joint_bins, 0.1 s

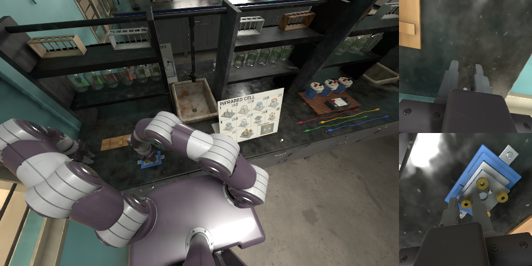R joints -51 46 27 69 0 38 -84, 357 181 55, 0 0 -100, 70 71 0, 23. L joints 40 37 27 75 0 43 -129, 409 487 112, -1 -1 -100, -100 -2 1, 24. Torso joints 804. Base. Camera 10 -14 786, 52 -13 -84, -24 -97 0

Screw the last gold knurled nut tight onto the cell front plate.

128 127 129 129 126 126 86 62 128 128 128 128 128 128 128 65 128 128 128 128
